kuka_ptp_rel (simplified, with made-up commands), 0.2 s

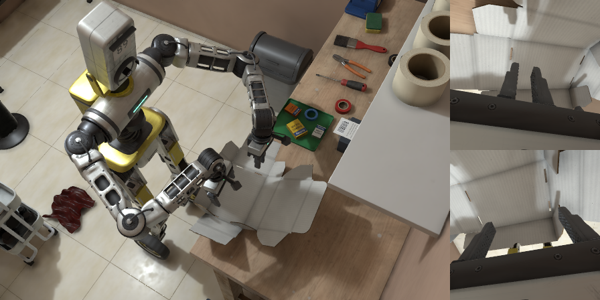R joints 78 25 -77 100 77 -94 68, 442 -51 144, 9 7 -99, 8 -99 -6, 101. L joints 65 33 -63 93 75 -91 55, 486 111 111, 5 -23 -97, 4 -97 23, 21. Torso joints 485. Base. Camera 901 -566 1560, -33 39 -86, 85 52 -9

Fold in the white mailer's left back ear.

R: PTP_REL {A1 -2.22, A2 -5.23, A3 -2.97, A4 -6.61, A5 -0.95, A6 -0.80, A7 0.39}
R: GRIP(100.1)
L: PTP_REL {A1 -4.42, A2 6.05, A3 5.68, A4 -5.22, A5 5.68, A6 7.13, A7 -12.02}
L: GRIP(8.8)
